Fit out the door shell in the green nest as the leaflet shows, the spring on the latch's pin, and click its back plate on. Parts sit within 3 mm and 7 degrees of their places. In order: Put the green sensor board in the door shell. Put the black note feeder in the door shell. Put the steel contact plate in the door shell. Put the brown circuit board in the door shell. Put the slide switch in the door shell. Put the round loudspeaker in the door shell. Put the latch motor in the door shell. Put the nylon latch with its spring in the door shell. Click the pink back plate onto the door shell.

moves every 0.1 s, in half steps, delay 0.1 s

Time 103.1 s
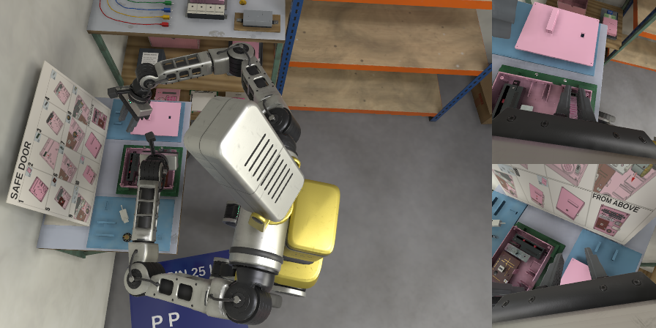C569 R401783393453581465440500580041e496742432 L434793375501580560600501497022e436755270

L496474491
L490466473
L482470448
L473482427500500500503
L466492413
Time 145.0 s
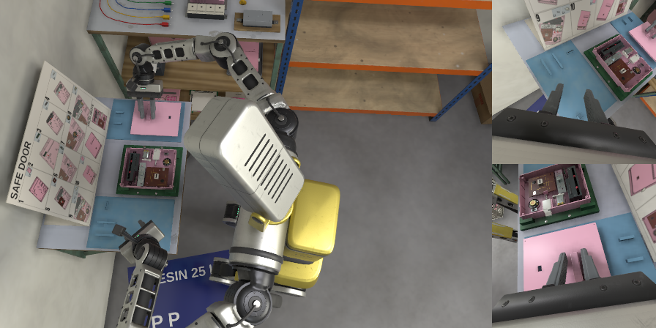C569 R416793405498579438400500503026e486728429 L419776306456577547573500568041e442709213

R500500500500500500474
hold
hold
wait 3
R500480492
R499462479
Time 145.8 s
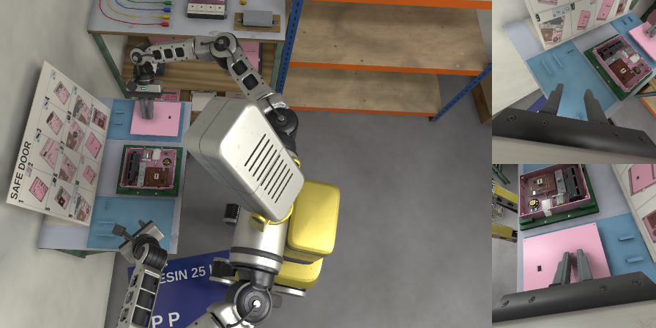C569 R416793405498579438400500503013e486728429 L419776306456577547573500568041e442709213

R498460452
R498474425
R498486402
R498494392e487488495
R499500390e478490488
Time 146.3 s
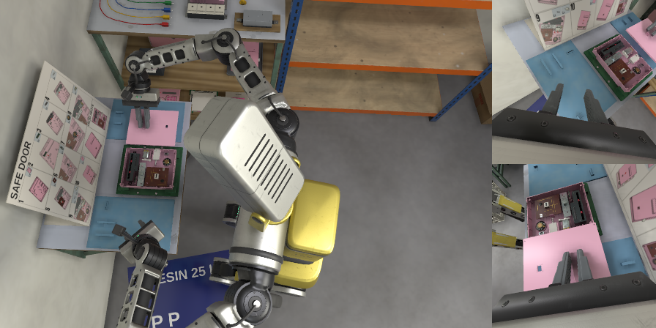C569 R416785390498579438400500503013e487725430 L419776306456577547573500568041e442709213

R498500394e473494483
R497502406e473498483
R497506421e472498481
R499514440
R500518459
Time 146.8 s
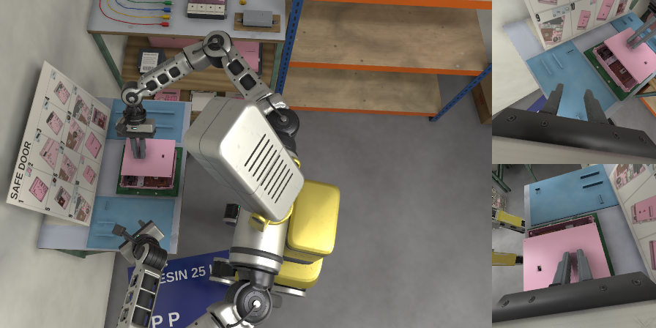C569 R415786362498579438400500503013e478723425 L419776306456577547573500568041e442709213

R501514480
hold
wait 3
R500500502
R500502502
R500508502
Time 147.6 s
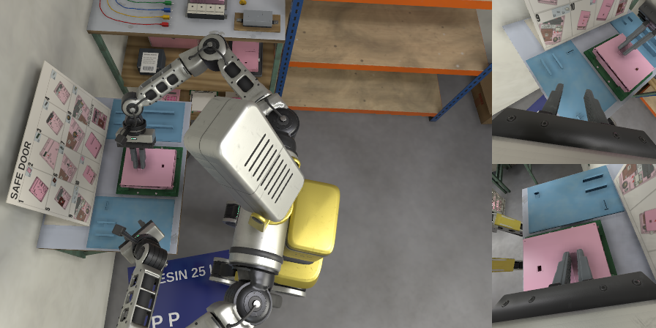C569 R415789359498579438400500503013e477724424 L419776306456577547573500568041e442709213

R500512502
R500512500
R500512500
R500518500
R502522500
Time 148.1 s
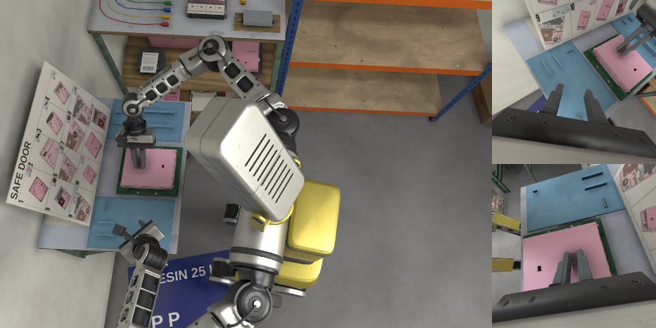C569 R415790359498578438400500503013e477725424 L419776306456577547573500568041e442709213

R502528500
R502530500
R502532500
R502530500
R502524500
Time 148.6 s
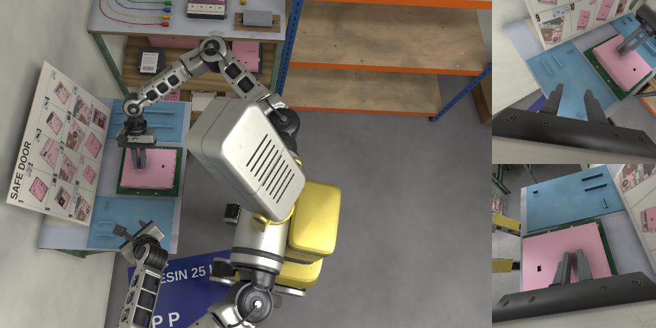C569 R415790359497578437400499503013e477726424 L419776306456576547573500568041e442709213

R502516500
R502508500
R502502500
R500500500
hold
